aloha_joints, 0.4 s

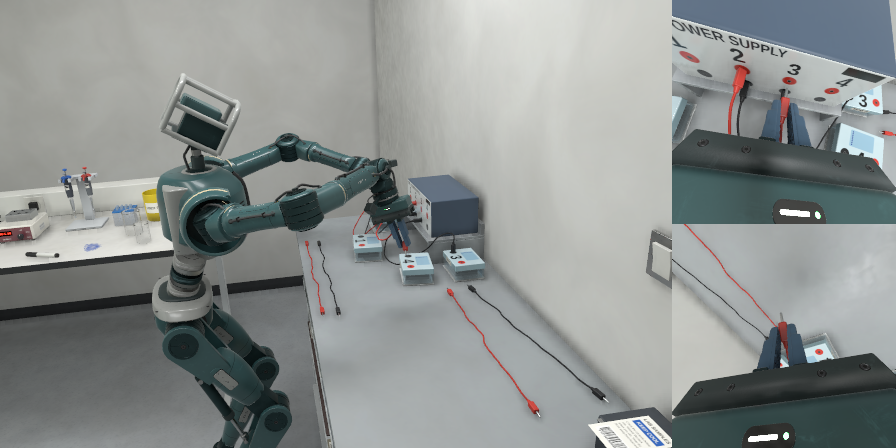R joints 115 51 -107 93 86 -88 -12, 538 -322 196, 26 -21 -94, -75 57 -33, 11. L joints 105 14 -111 71 70 -50 -117, 692 47 164, 70 -10 -70, -13 -99 1, 11. Torso joints 367. Base. Camera 38 -1619 765, 22 91 -34, 96 -26 -6
[1.828, 0.250, -1.946, 1.233, 1.218, -0.873, -2.045, 0.10, 2.003, 0.892, -1.859, 1.632, 1.506, -1.542, -0.215, 0.10, 0.367, 0.000, 0.000, 0.000]

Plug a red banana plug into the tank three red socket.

[1.825, 0.245, -1.944, 1.220, 1.223, -0.872, -2.053, 0.00, 2.003, 0.892, -1.859, 1.631, 1.506, -1.542, -0.215, 0.00, 0.367, 0.000, 0.000, 0.000]
